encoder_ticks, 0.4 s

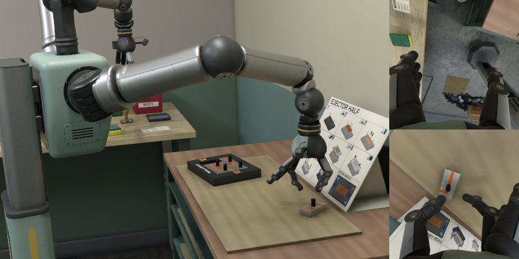R joints 115 44 -131 78 -71 22 -12, 597 -397 83, -1 1 -100, -69 72 1, 32, tips 0 -26 144, 23 103 129, 0 24 146, -23 98 133. L joints 4 143 -15 102 -67 49 -166, 375 550 310, 0 0 -100, 0 -100 0, 126, tips 0 76 145, 23 -74 147, 0 -74 147, -23 -74 147. Torso joints 737. Base. Camera -217 -1640 616, 36 90 -24, 92 -38 -6
3351,2545,561,2934,1240,2303,1907,32,0,-26,144,23,103,129,0,24,146,-23,98,133,2092,3670,1876,3211,1291,2607,157,126,0,76,145,23,-74,147,0,-74,147,-23,-74,147,737,0,0,2048

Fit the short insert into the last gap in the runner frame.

3341,2550,553,2911,1247,2302,1888,32,0,-25,144,23,104,129,0,24,146,-23,102,130,2092,3671,1876,3211,1291,2606,157,126,0,76,145,23,-74,147,0,-74,147,-23,-74,147,737,0,0,2048
